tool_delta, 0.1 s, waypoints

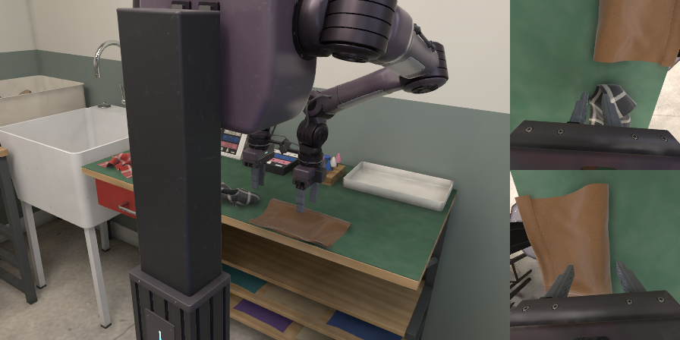R 161 532 1056, 0 100 0, 55 0 84, 69. L 22 527 1174, 0 100 0, -54 0 -84, 22. Base. Camera 1404, 1 38 92, 100 -2 0

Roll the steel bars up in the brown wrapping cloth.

R500500504500500501500 L499501500500500500500 B500499500
